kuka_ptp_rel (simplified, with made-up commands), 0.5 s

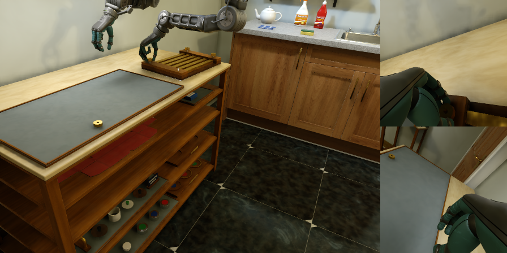R joints -23 22 -13 124 0 -62 26, 384 -222 976, 0 0 -100, 100 -1 0, 26, tips 15 27 124, 24 67 125, 6 67 125, -10 40 66. L joints 8 5 -90 92 -15 -62 48, 137 -191 885, -6 2 -100, -66 75 6, 21, tips 15 -26 124, 24 -63 125, 6 -62 124, -10 -43 56. Torso joints 581. Base. Camera 1135 831 1295, -70 -51 -50, -61 79 5

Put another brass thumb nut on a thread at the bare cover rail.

R: GRIP(26.0)
L: PTP_REL {A1 -0.01, A2 0.03, A3 -0.01, A4 0.05, A5 -0.01, A6 -0.03, A7 0.00}
L: GRIP(43.9)
L: SET_thumb({thumb_x -2.1, thumb_y 20.6, thumb_z 2.3})
L: SET_index({index_x 1.4, index_y -19.6, index_z 1.8})
L: SET_middle({middle_x -0.3, middle_y -15.7, middle_z 1.9})
L: SET_ring({ring_x 0.0, ring_y 1.1, ring_z 5.0})
